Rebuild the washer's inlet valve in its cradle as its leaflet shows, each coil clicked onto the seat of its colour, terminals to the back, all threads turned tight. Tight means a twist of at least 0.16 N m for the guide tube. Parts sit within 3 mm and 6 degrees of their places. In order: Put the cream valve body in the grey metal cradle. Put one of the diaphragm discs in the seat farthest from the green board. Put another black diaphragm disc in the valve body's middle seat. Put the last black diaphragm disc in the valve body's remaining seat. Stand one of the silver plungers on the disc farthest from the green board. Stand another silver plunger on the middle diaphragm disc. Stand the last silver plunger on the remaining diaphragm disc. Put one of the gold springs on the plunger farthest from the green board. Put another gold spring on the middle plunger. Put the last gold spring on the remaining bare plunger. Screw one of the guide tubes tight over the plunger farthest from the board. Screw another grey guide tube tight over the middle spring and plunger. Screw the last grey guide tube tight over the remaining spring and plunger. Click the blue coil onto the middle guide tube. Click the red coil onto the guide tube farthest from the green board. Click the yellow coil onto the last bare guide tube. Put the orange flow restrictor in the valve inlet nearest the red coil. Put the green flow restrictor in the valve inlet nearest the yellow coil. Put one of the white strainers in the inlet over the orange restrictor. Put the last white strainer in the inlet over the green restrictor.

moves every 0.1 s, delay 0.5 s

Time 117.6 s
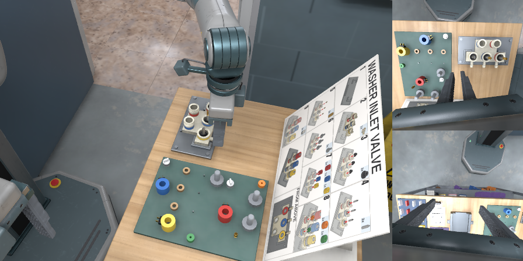C551 R439637296500600500535500594128e379588239 L516671382499600500507500600018e496614467

L510509437499489499500
L508512450499492499500
L506513466499495498500
L504512482500497498500
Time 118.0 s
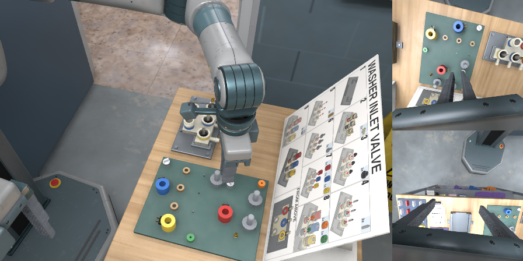C551 R439637296500600500535500594128e379588239 L520672359499600500488500599018e496613443

L503509492
L501505498
L500502500
hold
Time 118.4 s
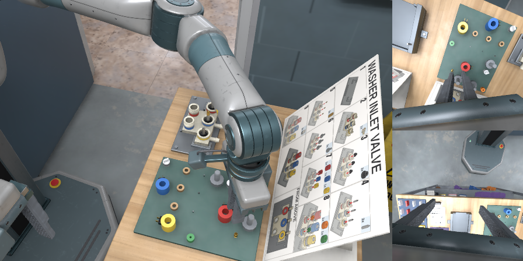C551 R439637296500600500535500594128e379588239 L523675338499600500476500597021e491612419

L499500502499500500500
L499499502
hold
L499500501
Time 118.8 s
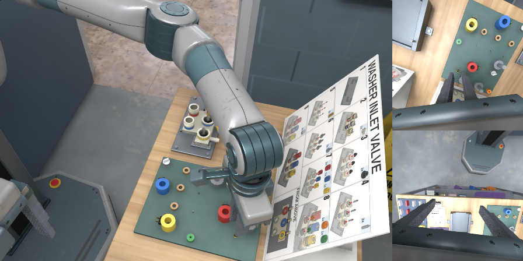C551 R439637296500600500535500594128e379588239 L525678335500600500474500597021e489613412

L499506502
L500513502
L500523502
L500528502
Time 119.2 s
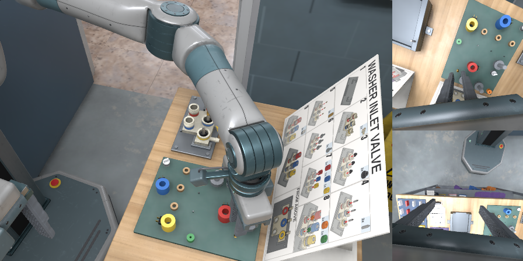C551 R439637296500600500535500594128e379588239 L525678335500600500474500597021e489614413

L499527502
L499521502
L499512501
hold
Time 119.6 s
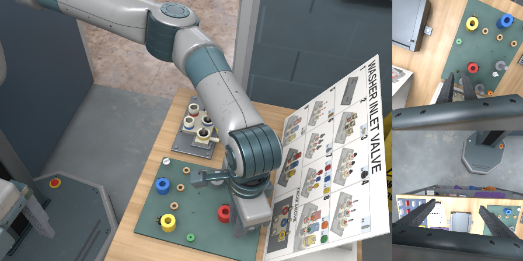C551 R439637296500600500535500594128e379588239 L525681335500600500474500597021e489615413

hold
hold
L499499502500500500486
hold
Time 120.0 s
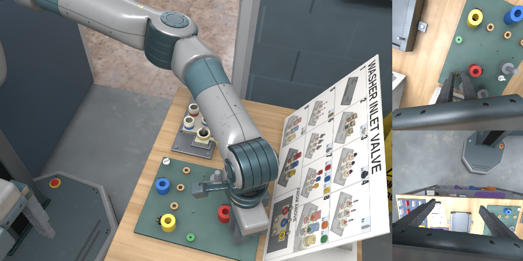C551 R439637296500600500535500594128e379588239 L525690335500600500474500597021e488619413

hold
hold
L499498501
L499497501
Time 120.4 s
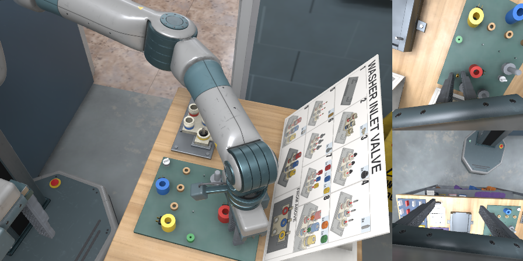C551 R439637296500600500535500594128e379588239 L525691335500600500474500597021e488620412

L499492501
L499486501
L499473502
L499459502
L497452512500502500500
L492456531500504500500
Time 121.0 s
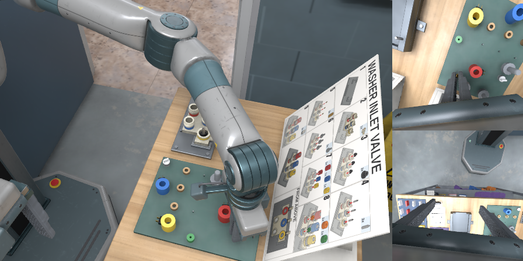C551 R439637296500600500535500594128e379588239 L525691335500600500474500597007e488620412

L487468550500508500500
L484481564500512500500
L482490570500515501500
L481495572501518501500
